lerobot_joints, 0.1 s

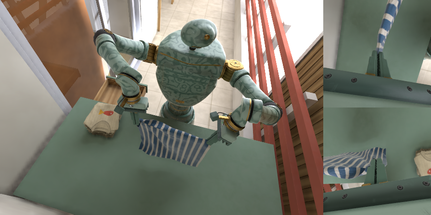R joints 144 31 -117 88 149 -91 72, 548 -155 1175, 23 14 -96, 8 -99 -13, 2. L joints 103 36 -56 89 -131 127 98, 549 162 1173, 22 -34 -91, -97 0 -23, 3. Torso joints 286. Base. Camera 886 12 1811, -57 -11 -82, -25 97 5
{"right_j1.pos": 143.9, "right_j2.pos": 31.3, "right_j3.pos": -116.9, "right_j4.pos": 87.8, "right_j5.pos": 149.1, "right_j6.pos": -91.1, "right_j7.pos": 71.9, "right_grip.pos": 2, "left_j1.pos": 102.7, "left_j2.pos": 36.4, "left_j3.pos": -56.5, "left_j4.pos": 89.2, "left_j5.pos": -131.1, "left_j6.pos": 126.9, "left_j7.pos": 97.7, "left_grip.pos": 3, "t1.pos": 286.2, "forward.pos": 0.0, "left.pos": 0.0, "turn_left.pos": 0.0}

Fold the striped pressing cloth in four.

{"right_j1.pos": 144.5, "right_j2.pos": 30.3, "right_j3.pos": -116.8, "right_j4.pos": 85.6, "right_j5.pos": 150.1, "right_j6.pos": -92.1, "right_j7.pos": 77.4, "right_grip.pos": 0, "left_j1.pos": 104.4, "left_j2.pos": 35.6, "left_j3.pos": -56.8, "left_j4.pos": 87.2, "left_j5.pos": -131.2, "left_j6.pos": 127.2, "left_j7.pos": 96.6, "left_grip.pos": 3, "t1.pos": 285.5, "forward.pos": 0.0, "left.pos": 0.1, "turn_left.pos": 0.0}
